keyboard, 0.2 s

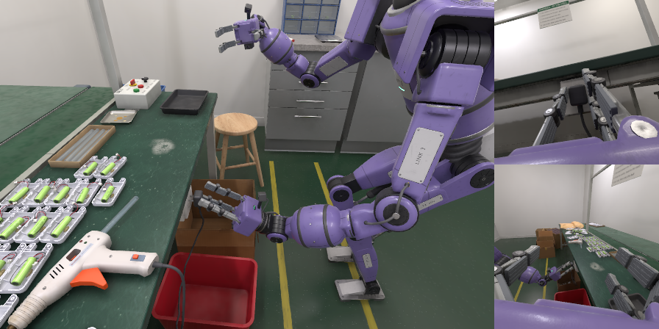R -34 170 1032, -28 7 -96, -94 19 29, 128. L -104 522 588, -87 -49 1, 1 0 100, 34. Camera 1195, 1 56 83, 100 -2 0

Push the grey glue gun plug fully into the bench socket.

L> a2 w1 x34
